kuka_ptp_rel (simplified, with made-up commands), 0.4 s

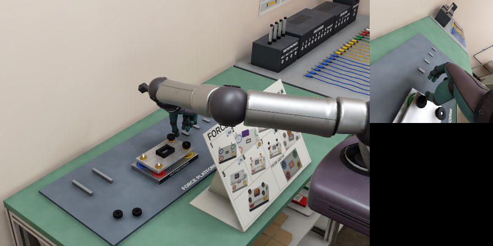R joints -32 86 -65 55 32 65 86, 686 -37 74, -1 0 -100, 0 -100 0, 33, tips 12 25 124, 24 73 125, 7 72 125, -10 40 66, -21 39 59. Torso joints 773. Base. Camera -166 1018 951, 53 -66 -53, -78 -63 1

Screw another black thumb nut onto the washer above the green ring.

PTP_REL {A1 -1.08, A2 -0.19, A3 0.11, A4 0.85, A5 -0.04, A6 0.01, A7 0.40}
GRIP(46.2)
SET_thumb({thumb_x 2.2, thumb_y -2.4, thumb_z 0.2})
